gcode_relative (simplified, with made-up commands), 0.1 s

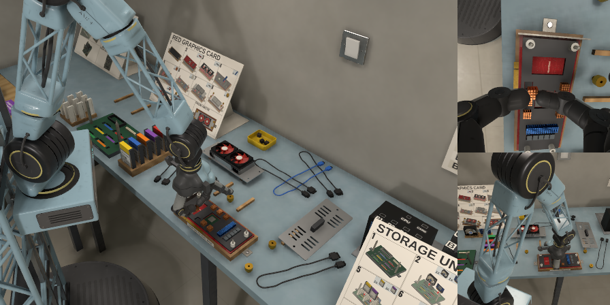R 450 -124 72, 8 13 -99, 87 47 13, 7, tips 0 -17 158, 30 106 170, 0 13 160, -30 109 170. Base. Camera 275 -1038 983, 23 76 -61, 96 -28 0

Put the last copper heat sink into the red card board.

G91 G1 X0.3 Y-1.6 Z-6.7 A0.0 B0.0 C-0.4 S0.0
